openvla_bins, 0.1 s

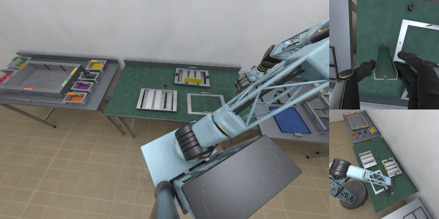R 624 -170 857, 0 51 86, -100 2 -1, 45, tips 0 -33 175, 30 44 179, 0 36 178, -30 44 178. Base. Camera 837, 0 -51 -86

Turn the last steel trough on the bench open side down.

128 144 130 128 128 128 50 128 128 128 128 128 128 128 128 128 128 128 128 128 128 128
